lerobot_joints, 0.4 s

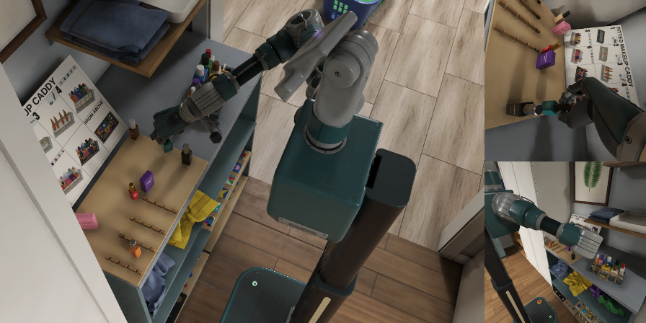R joints 47 62 -81 115 25 -40 16, 494 -179 100, 31 -26 -91, 62 78 -1, 14, tips 15 32 124, 24 60 126, 6 60 126, -10 41 58, -22 41 53. Torso joints 867. Base. Camera 42 571 1321, 15 -52 -84, -93 -36 6
{"j1.pos": 47.3, "j2.pos": 62.0, "j3.pos": -80.6, "j4.pos": 114.7, "j5.pos": 24.7, "j6.pos": -40.4, "j7.pos": 16.3, "grip.pos": 14, "thumb_x.pos": 15.3, "thumb_y.pos": 31.6, "thumb_z.pos": 124.3, "index_x.pos": 23.6, "index_y.pos": 60.1, "index_z.pos": 125.6, "middle_x.pos": 6.2, "middle_y.pos": 60.3, "middle_z.pos": 125.9, "ring_x.pos": -9.8, "ring_y.pos": 40.9, "ring_z.pos": 57.9, "little_x.pos": -21.5, "little_y.pos": 40.9, "little_z.pos": 52.7, "t1.pos": 867.1, "forward.pos": 0.0, "left.pos": 0.0, "turn_left.pos": 0.0}

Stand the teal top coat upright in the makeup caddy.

{"j1.pos": 50.0, "j2.pos": 63.5, "j3.pos": -81.7, "j4.pos": 116.8, "j5.pos": 26.7, "j6.pos": -41.4, "j7.pos": 16.1, "grip.pos": 0, "thumb_x.pos": 16.1, "thumb_y.pos": 44.3, "thumb_z.pos": 120.4, "index_x.pos": 22.7, "index_y.pos": 54.9, "index_z.pos": 123.9, "middle_x.pos": 6.4, "middle_y.pos": 52.9, "middle_z.pos": 122.7, "ring_x.pos": -10.7, "ring_y.pos": 42.5, "ring_z.pos": 55.6, "little_x.pos": -21.5, "little_y.pos": 41.8, "little_z.pos": 50.9, "t1.pos": 867.1, "forward.pos": 0.0, "left.pos": 0.2, "turn_left.pos": 0.0}
